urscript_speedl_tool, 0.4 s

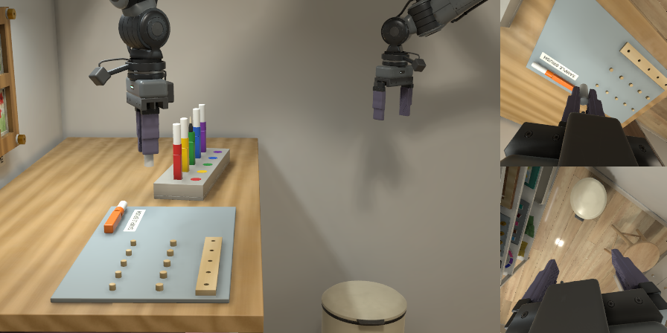R 367 297 1733, 0 100 0, 77 0 64, 94. L -182 266 1193, 0 100 -1, 42 0 -91, 16. Base. Camera 437, 0 25 97, 100 0 0

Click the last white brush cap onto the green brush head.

speedl(in_tool([0.000, 0.000, 0.000, 0.00, 0.00, 0.00]), a=5) # right
rq_move(0) # right
speedl(in_tool([0.127, -0.206, -0.051, 0.00, 0.00, -0.37]), a=5) # left
rq_move(255) # left
set_base([0.000, 0.000, 0.000])
